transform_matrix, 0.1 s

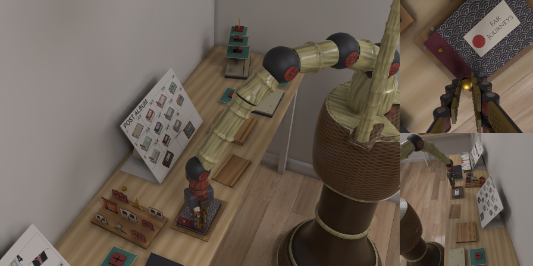R 323 651 64, 0 -1 -100, -43 -90 1, 16. Base. Camera -338 1459 1447, 46 -57 -67, -79 -62 -1
matrix: 0.902 -0.431 -0.005 0.323 -0.431 -0.902 -0.006 0.651 -0.002 0.008 -1.000 0.064; gripper: 0.016
base: 0.000 0.000 0.000

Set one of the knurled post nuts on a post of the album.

matrix: 0.902 -0.432 -0.004 0.325 -0.432 -0.902 -0.007 0.649 -0.001 0.008 -1.000 0.060; gripper: 0.000
